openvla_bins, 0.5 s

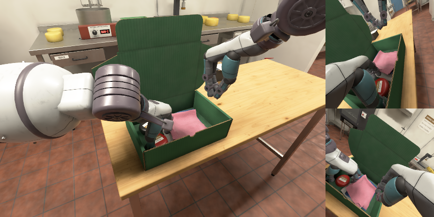R 149 -49 452, 0 79 61, -52 -52 67, 0, tips 21 49 153, 30 64 154, 5 63 154. L -13 93 496, 0 79 61, -41 55 -72, 72, tips 21 -12 153, 30 -105 154, 6 -104 154. Base. Head 0 37. Camera 412, 0 -80 -61

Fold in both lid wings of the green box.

128 128 128 128 128 128 0 128 128 128 128 128 128 128 128 128 128 96 103 128 128 128 155 128 128 128 128 128 128 128 128 128 128 128 128 128 128
